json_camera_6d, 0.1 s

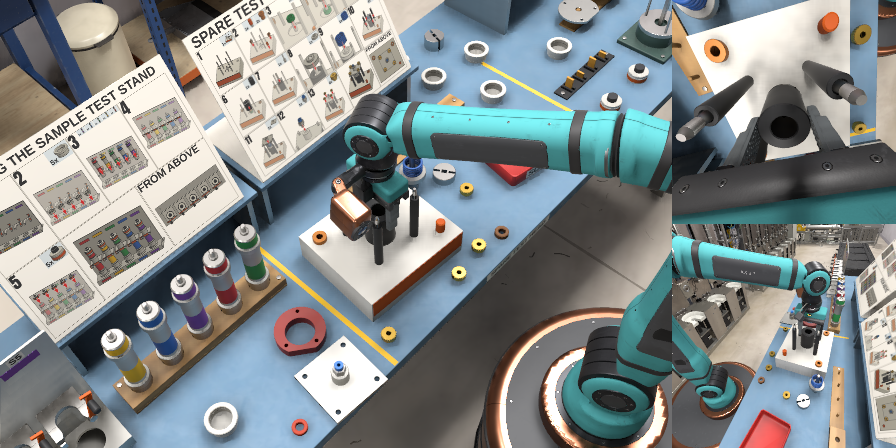R 79 -21 1364, 8 60 80, 65 57 -49, 57. Camera 1216, -7 -59 -80
{"arm": {"position": [0.079, -0.021, 1.364], "rotation": [0.753, -0.561, 0.344, 0.653, 0.575, -0.493], "gripper": 0.057}}

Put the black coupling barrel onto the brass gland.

{"arm": {"position": [0.079, -0.017, 1.369], "rotation": [0.753, -0.561, 0.345, 0.654, 0.576, -0.491], "gripper": 0.047}}
